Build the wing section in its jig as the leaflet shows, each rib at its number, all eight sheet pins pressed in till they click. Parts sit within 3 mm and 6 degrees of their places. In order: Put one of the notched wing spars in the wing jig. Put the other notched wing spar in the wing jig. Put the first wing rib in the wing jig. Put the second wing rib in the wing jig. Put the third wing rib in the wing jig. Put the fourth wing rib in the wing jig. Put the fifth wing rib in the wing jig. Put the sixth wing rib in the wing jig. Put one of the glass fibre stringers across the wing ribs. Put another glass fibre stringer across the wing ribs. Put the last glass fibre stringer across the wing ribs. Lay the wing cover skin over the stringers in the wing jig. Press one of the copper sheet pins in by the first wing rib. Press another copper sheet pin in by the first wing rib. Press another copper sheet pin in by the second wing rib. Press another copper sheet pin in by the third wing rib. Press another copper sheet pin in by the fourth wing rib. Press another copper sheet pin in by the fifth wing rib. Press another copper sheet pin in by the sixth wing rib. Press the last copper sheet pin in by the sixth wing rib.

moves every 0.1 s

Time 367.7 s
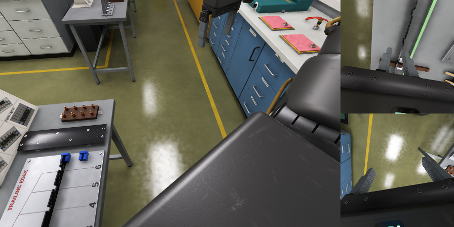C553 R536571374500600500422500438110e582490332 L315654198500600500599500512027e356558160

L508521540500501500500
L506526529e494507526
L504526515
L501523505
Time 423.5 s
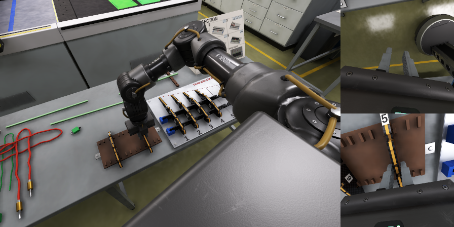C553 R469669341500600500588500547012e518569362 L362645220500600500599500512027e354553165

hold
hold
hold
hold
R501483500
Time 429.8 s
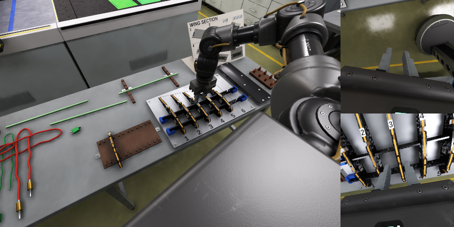C553 R533651379500600500588499547031e583554360 L362644220500600500599500512027e354552165

R448500474
R448500474e456498514
R448500475
R449500476
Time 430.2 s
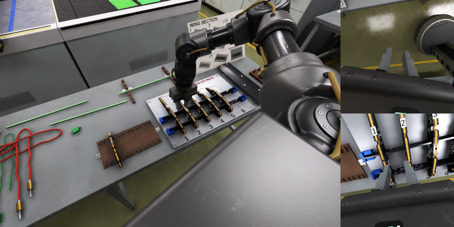C553 R511652368500600500588500547031e564555366 L362645220500600500599500512027e354552165

R448500475
R448500474
R448500474e446502500
R448500475e445499496
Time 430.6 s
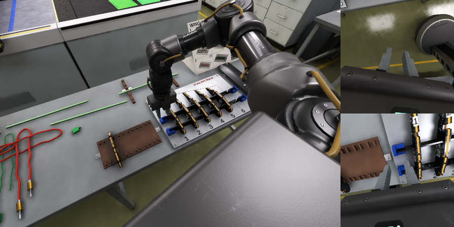C553 R489652358500600500588500547031e542556367 L362645220500600500599500512027e354552165

R447499475
R448499475
R449500475
R449500475
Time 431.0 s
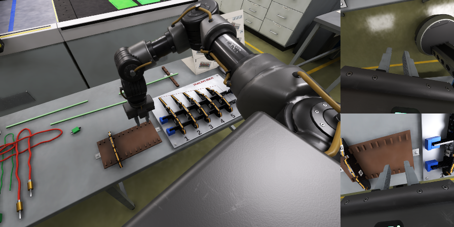C553 R467652348501600500588500547031e520557363 L362645220500600500599500512027e354552165

R448500474
R448500475
R449500475
R458500480
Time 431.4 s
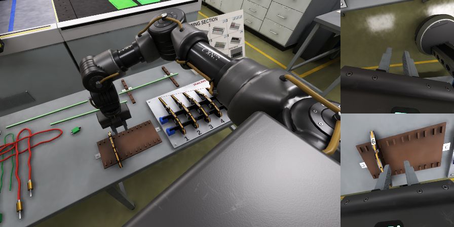C553 R445652337501600500588500547031e498559354 L362645220500600500599500512027e354552165

R473500486
R484500492
R490500495
R494500497
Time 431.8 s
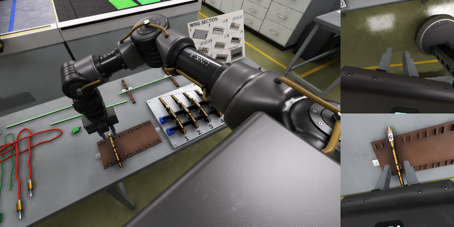C553 R436652333500600500588500547031e490560348 L362645220500600500599500512027e354552165

hold
hold
R500499500
hold
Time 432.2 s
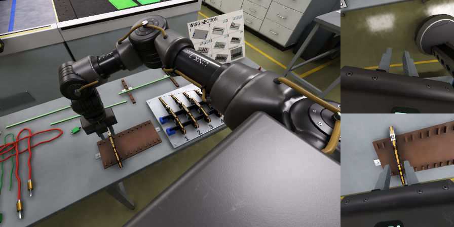C553 R436652333500600500588500547031e490560348 L362645220500600500599500512027e354552165

hold
R506506490e500501500
R511514480
R511523480
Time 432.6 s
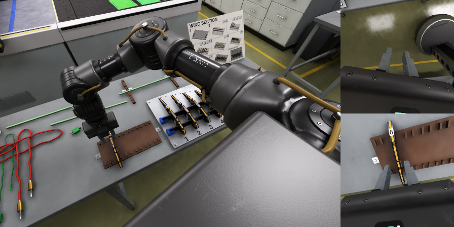C553 R438656329500600500588500547031e490562348 L362646220500600500599500512027e354553165

R507527487
R503526494
R501521499
R501517500
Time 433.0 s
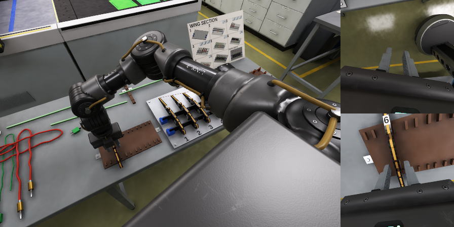C553 R440666325500600500588500547031e489569346 L362646220500600500599500512027e354553165

R500514500
R500509500
hold
hold
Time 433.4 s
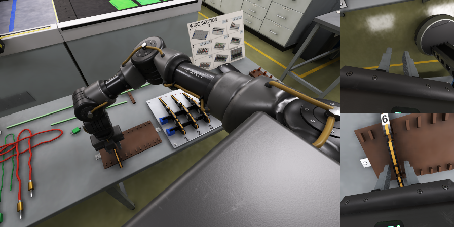C553 R440670325500600500588500547031e489572346 L362646220500600500599500512027e354553165

R501500500500500500468
hold
hold
hold
hold
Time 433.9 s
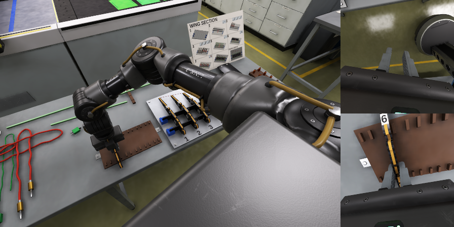C553 R440670325500600500588500547012e489572346 L362646220500600500599500512027e354553165

hold
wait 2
R500483500 Le501505499
R502465501
R510455506
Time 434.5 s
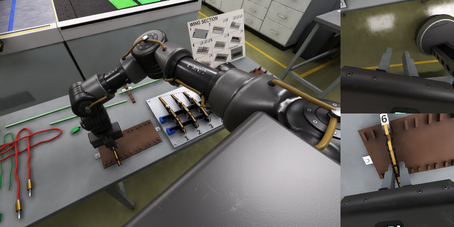C553 R440661325500600500588500547012e490566347 L362644220500600500599500512027e354552165

R520458512e520462517
R535474519e529469522
R546490525e540481525
R551499528
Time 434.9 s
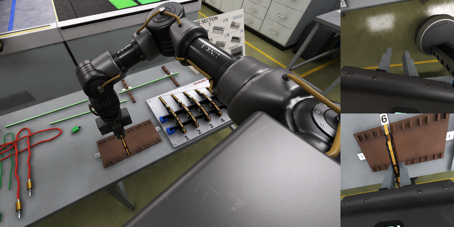C553 R453650333500600500588500547011e502555356 L362644220500600500599500512027e354552165

R552501529
R551499528
R550499527
R550499527
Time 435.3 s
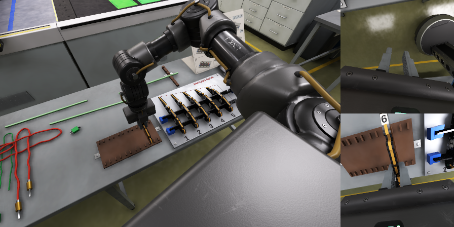C553 R474650344500600500588500547011e524554364 L362644220500600500599500512027e354552165

R550500528
R551500528e555497506
R550500528e555498503
R550500527
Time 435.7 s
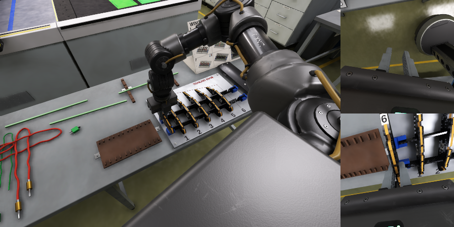C553 R495650355500600500588500547011e547553367 L362643220500600500599500512027e354552165

R551500527
R550500528
R550499528
R550499528
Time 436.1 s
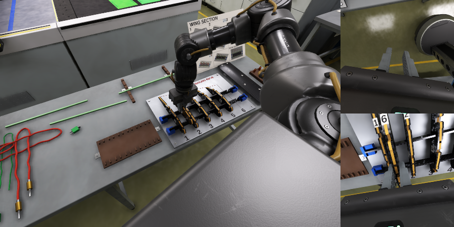C553 R516650367500600500588500547011e570553364 L362644220500600500599500512027e354552165

R550499527
R550500528
R550500527
R550500528e532498485
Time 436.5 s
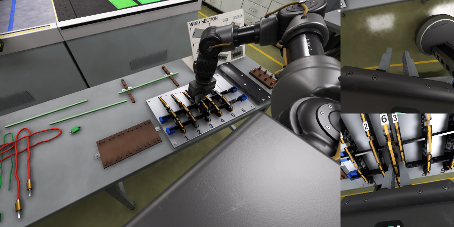C553 R537650378500600500588500547011e587554358 L362644220500600500599500512027e354552165

R550500528
R549499528
R551499527
R550499527
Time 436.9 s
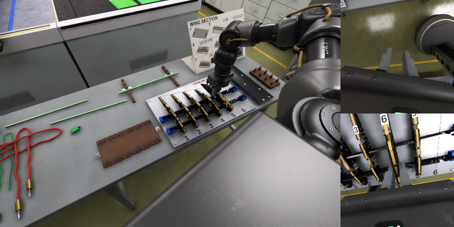C553 R558650390500600500588500547011e598554352 L362643220500600500599500512027e354552165

R549500527
R549501528
R547504527
R534512519
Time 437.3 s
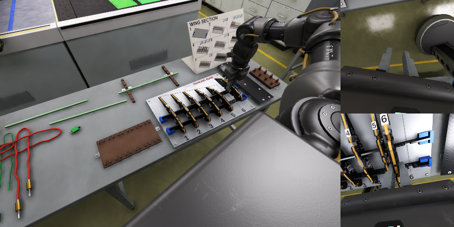C553 R579651401500600499588501547011e601555350 L362643220500600500599500512027e354552165

R520520511
R507515505
hold
hold
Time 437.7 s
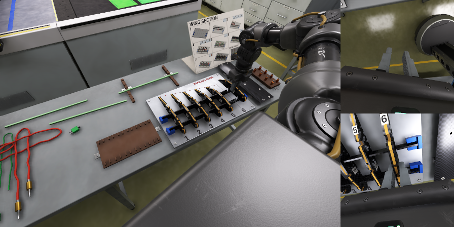C553 R584656404500600500588500547011e599558352 L362643220500600500599500512027e354552165

hold
hold
R500500500
R500503500
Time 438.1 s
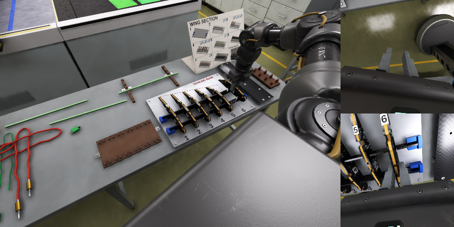C553 R584656404500600500588500547011e599558352 L362643220500600500599500512027e354552165

R500507499
R500510499
R500512500
R500512501
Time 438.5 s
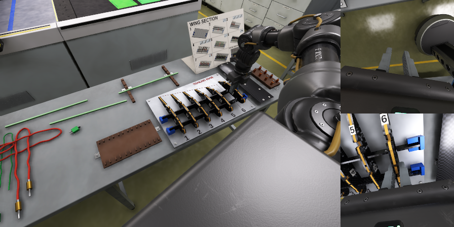C553 R584660404500600500588500547011e597559353 L362643220500600500599500512027e354552165

R500512500
R500511499
R500511499
R500508500
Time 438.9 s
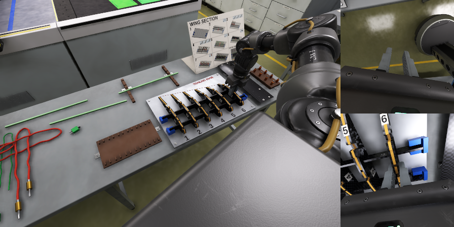C553 R584665404500600500588500547011e596561353 L362643220500600500599500512027e354552165

R500504500
hold
hold
R500501499500500501520 L488500492500501500510
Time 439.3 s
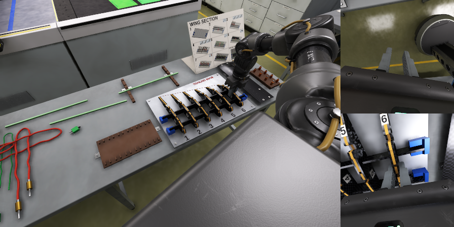C553 R584666404500600500588500547011e595562354 L362643220500600500599500512027e354552165

L474501484500502500500
R500501499500500500500 L460502476500503500500
L453502472500504500500
L450502470500504500500
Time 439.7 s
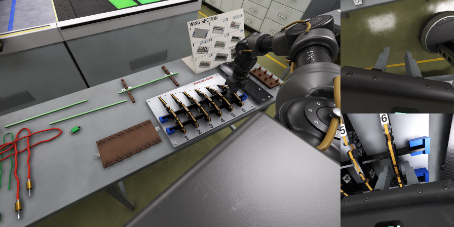C553 R584667404500600500588500547031e595562354 L347644212500600500600500508037e357553156

R500497501 L449502469500504501500
R500484501 L449502470500504501500
R499469499 L449502470500505501500
R492460492 L450502470500505501500
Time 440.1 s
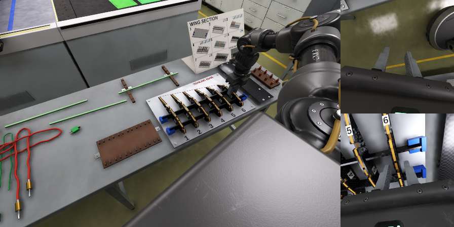C553 R584660403500600500588500547031e598559352 L326645199501600500600499501037e358554153

R484461483 L450502469499504501500
R473472474 L451502471499504501500e492495519
R465486467 L456502474
R461494464 L468500484500503501500
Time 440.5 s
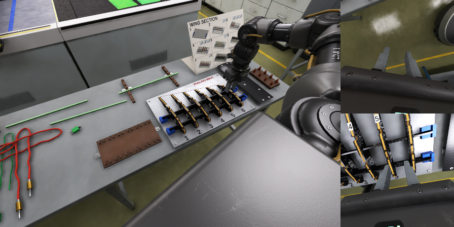C553 R574649394500600501588500547031e605556348 L306646187500600500600500496037e356554160

R460496462 L482501491
R461495462 L493500497
R461495461e492495506 Le500500500
R460495461
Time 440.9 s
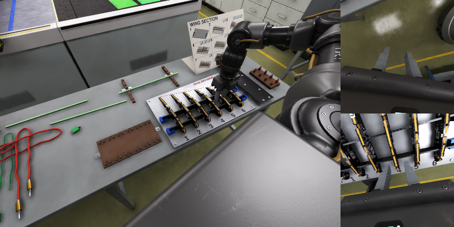C553 R557647379500600501588499547031e604555348 L302646185500600500600500494037e354554163

R460495462
R462495464
R466496467
R476497476
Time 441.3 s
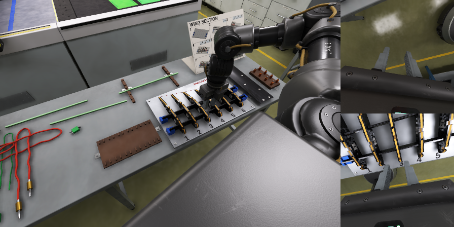C553 R542644364500600501588500547031e597553353 L302646185500600500600500494037e355554163

R487498486
R494499494
L500499500
hold
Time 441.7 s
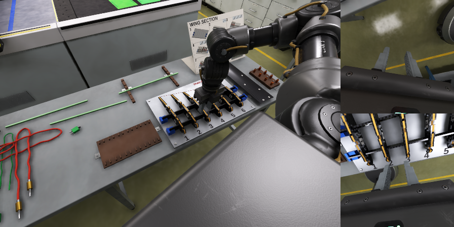C553 R538644360500600500588500547031e594553355 L302646185500600500600500494037e354554163

hold
hold
B501500496
B502500487
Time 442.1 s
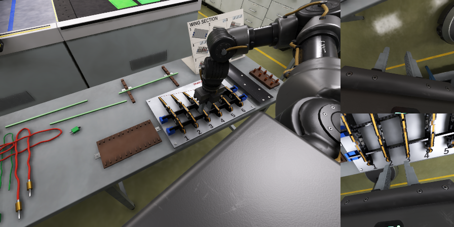C553 R538644360500600500588500547031e594553355 L302646185500600500600500494037e354554163

B503500477
R501501501 B504500467
L501499502 B505500459
L500499502 B506500451
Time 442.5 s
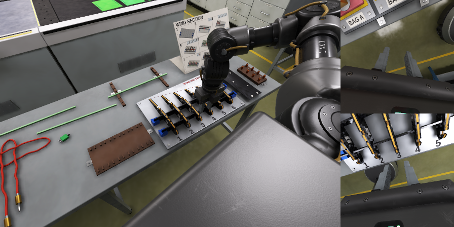C553 R538644360500600500588500547031e594553355 L302646185500600500600500494037e355554163

R501500500 L500500502 B507500444
R501500500 B508500437
B509499431
R501500500 L500499501 B510499427
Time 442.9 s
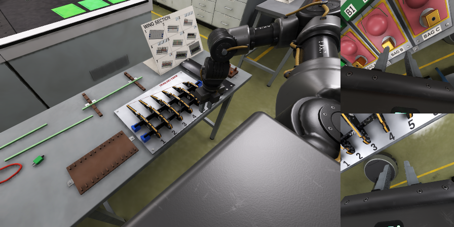C553 R538644360500600500588500547031e594553355 L302646185500600500600500494037e355554164

B511499423
L501499501 B511499420
B511499419
R501500500 B510499418
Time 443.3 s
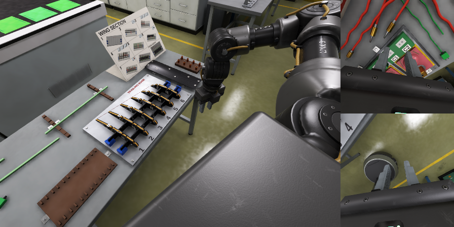C553 R539644360500600500588500547031e595553354 L302646186500600500600500494037e354554163

B510499419
R501500499500501500500 B510499420
B510499425
B510499428
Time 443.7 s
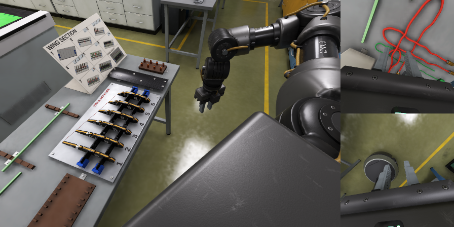C553 R539644360500600500589500546031e594553354 L302646185500600500600500494037e354554163

B509499431
R500500500 L500500499 B508499438
B507499445
R500500500 B506499453
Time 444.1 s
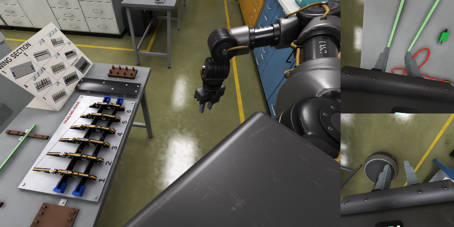C553 R539644360500600500589500546031e594553354 L301646185500600500600500494037e354554163

R499499500 B505500460
L500500498 B504500469
B503500479
R499500499500499500500 L500500498 B502500488
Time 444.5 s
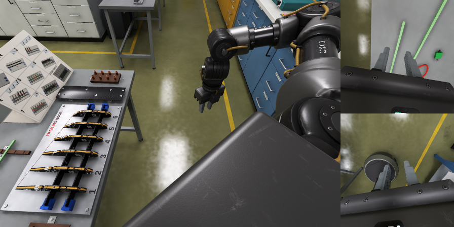C553 R538644360500600500589500546031e594553354 L302646185500600500600500494037e354554163

L500500498
hold
hold
hold
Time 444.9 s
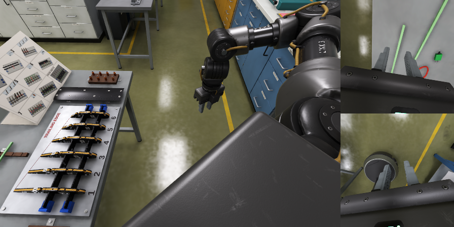C553 R538644360500600500588500547031e594553355 L302646185500600500600500494037e355554163

hold
L501507500
L501514500
L500516499
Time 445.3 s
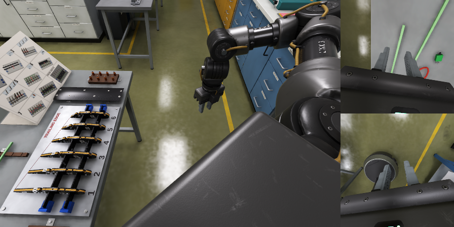C553 R538644360500600500588500547031e594553355 L302649185500600500600500494037e354555163

L500513499
L500507500
hold
hold
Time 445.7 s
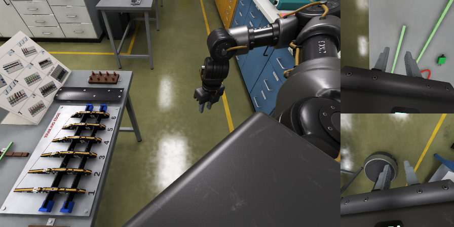C553 R538644360500600500588500547031e594553355 L302653185500600500600500494037e354557164

hold
hold
hold
L500504485500500500490
L501507470
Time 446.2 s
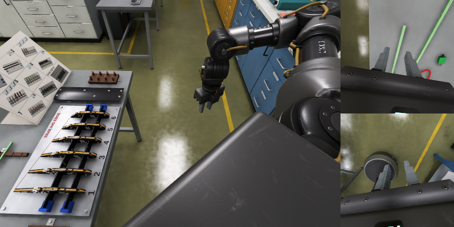C553 R538644360500600500588500547031e594553355 L302653183500600500600500494037e354557163

L501509456
L501511450
L501512447
L502513449
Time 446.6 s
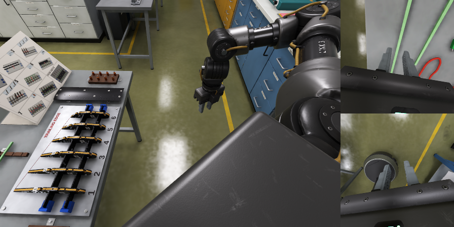C553 R538644360500600500588500547031e594553355 L302657163500600500600500494027e357560156

L502517456
L501522466
L500525481
L499525493
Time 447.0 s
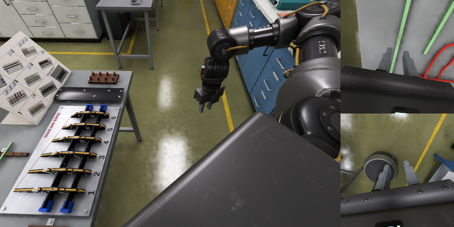C553 R538644360500600500588500547031e594553355 L302666148500600500600500494027e358565155

L500522500
L500518501
L501510501
L500503500
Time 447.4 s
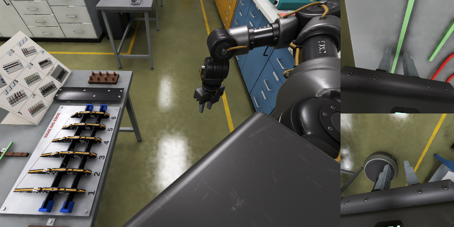C553 R538644360500600500588500547031e594553355 L302674148500600500600500494027e358570158

hold
L500500500500500500474
hold
hold
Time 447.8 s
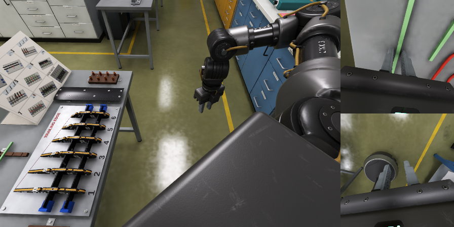C553 R538644360500600500588500547031e594553355 L302674148500600500600500494011e358570158

hold
hold
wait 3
L500482500
L499463500
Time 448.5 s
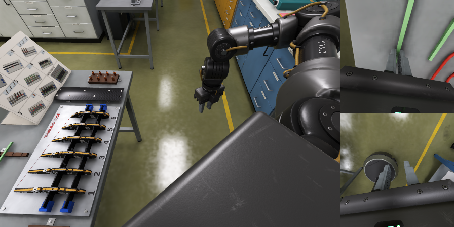C553 R538644360500600500588500547031e594553355 L302671148500600500600500494007e358568157

L500449500500499500500
L503446503
L509455518500500499500
L515470535
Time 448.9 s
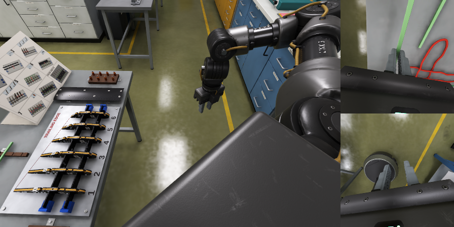C553 R538644360500600500588500547031e594553355 L303651151499600500600501495007e360558148

L519485548
L521495553
L523499556
L523499556
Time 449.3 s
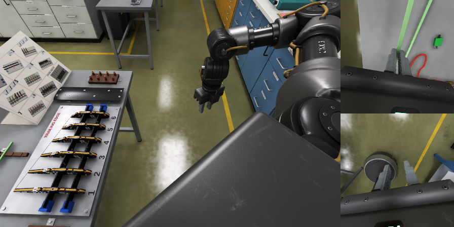C553 R538644360500600500588500547031e594553355 L312647172500600499600500495007e362556146

L522499556e493495514
L523500556e490494519
L522500555e489494524
L522500555
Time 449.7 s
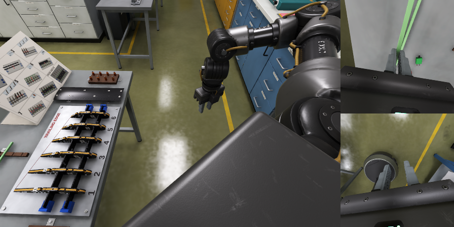C553 R538644360500600500588500547031e594553355 L322648195500600500600500495007e358554153

L522499555
L523499555
L523500555
L523500556e490496543
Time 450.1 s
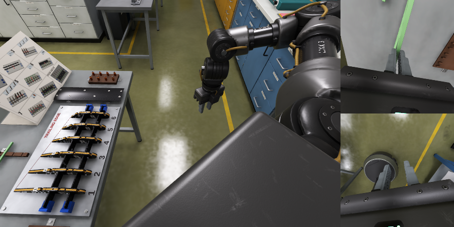C553 R538644360500600500588500547031e594553355 L331647218500600500600500495007e353553168

L523500554500499500500
L523499554
L526499554
L528500551
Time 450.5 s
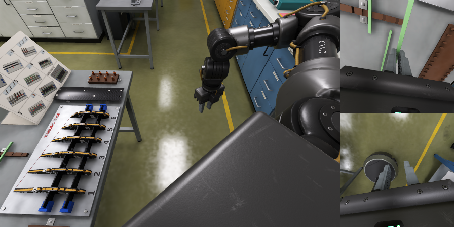C553 R538644360500600500588500547031e594553355 L341647240500600499600500496007e350552187

L530499551
L532500549e503499548
L535499549
L537500547
